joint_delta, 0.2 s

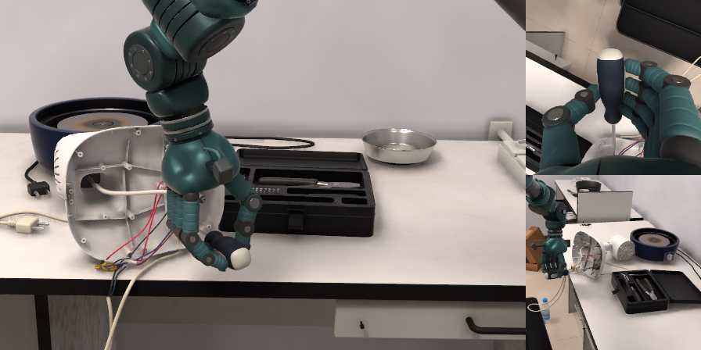R joints -57 45 91 14 58 -69, 375 442 89, -3 -28 -96, -41 88 -24, 24, tips 0 -24 145, 35 19 146, 12 19 145, -12 18 146, -35 15 146. Camera -571 403 510, 94 -1 -33, 0 -100 2

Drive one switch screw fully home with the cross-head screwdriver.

R500500499501500499485t500528489i500489497m500487495r500488495l500490496
